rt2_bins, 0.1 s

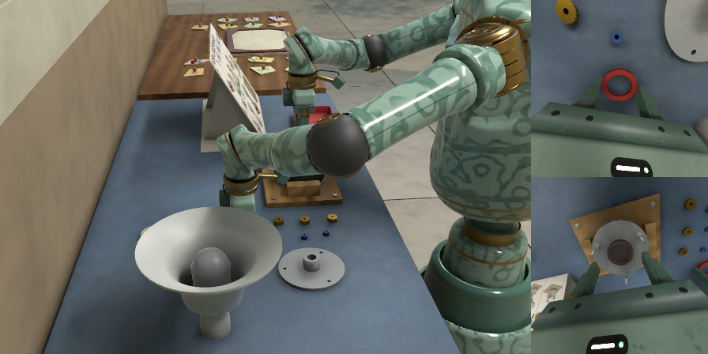R 458 33 137, 0 0 -100, -41 91 0, 75. L 485 334 21, 0 -1 -100, -43 90 0, 58. Base. Camera 86 1215 688, 32 -82 -47, -93 -36 -1

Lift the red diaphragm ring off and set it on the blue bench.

0 128 128 128 128 128 128 81 128 128 127 128 128 128 131 128 128 128
